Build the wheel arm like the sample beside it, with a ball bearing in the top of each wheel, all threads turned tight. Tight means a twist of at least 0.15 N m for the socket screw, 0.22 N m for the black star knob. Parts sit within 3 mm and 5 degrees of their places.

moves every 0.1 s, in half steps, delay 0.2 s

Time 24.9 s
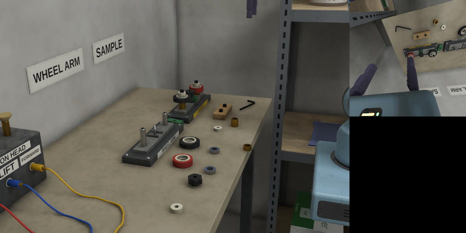C521 R562544578500600499466500406072e617488517

hold
R494506496500496500500
R484514490500488500500
R465530476500476500500
R444548464500462500489
R423564452500448500500
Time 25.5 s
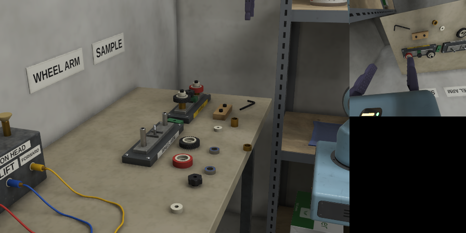C521 R559548575500600499475500403072e615488518

R406580439500434500500
R398588430500428500500
R396590431501428502500
R396592431501426502500
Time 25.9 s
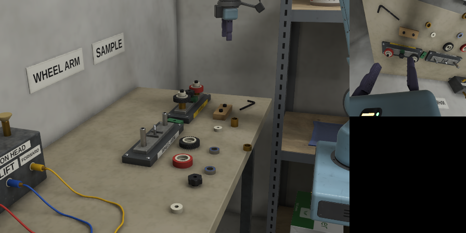C521 R542562565501600499515499401061e609490520

R393594430501426502500
R403592437501434502500
R419594447500444500500
R440594461501458502500
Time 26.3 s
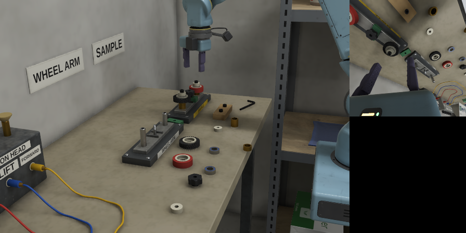C521 R517585548500600500569500427061e588499528

R461594476501472502500
R482584489501486502500
R492572497
R499554498
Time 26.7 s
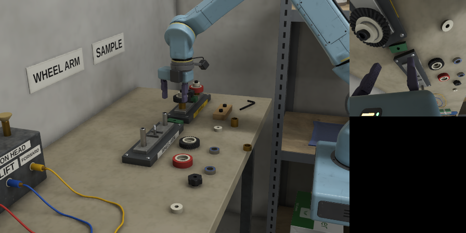C521 R508605542500600500584500445061e575508532

R500532500
R501516502
R501506502
hold
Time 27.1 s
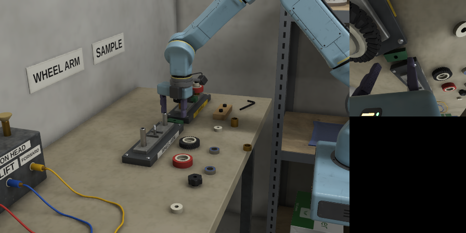C521 R508613542500600500584500445061e572511534

hold
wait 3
R500508500
R500518500499500498500
R500524500
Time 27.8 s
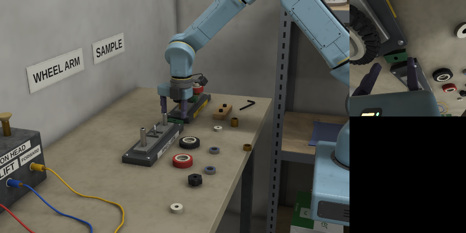C521 R508613542500600500584500445061e572511534

R500522500
R500516500
R498512501
hold
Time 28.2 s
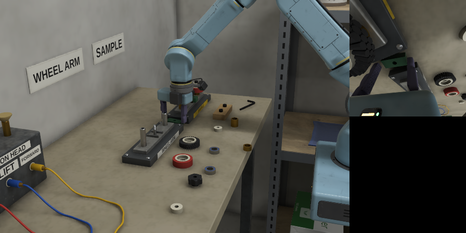C521 R508618542501600500584499445061e569514535

R498502501
R498500501500500500460
R498500501500500500460
R500500500500500500460
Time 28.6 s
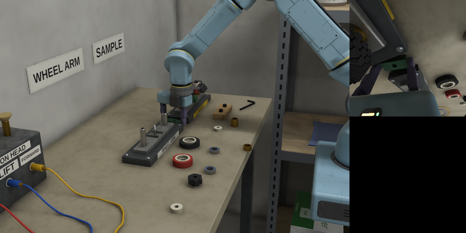C521 R508619542500600500584500445061e569514535

R500500500500500500460
R500500500500500500490
R500500500500500500490
R500500500500500500490
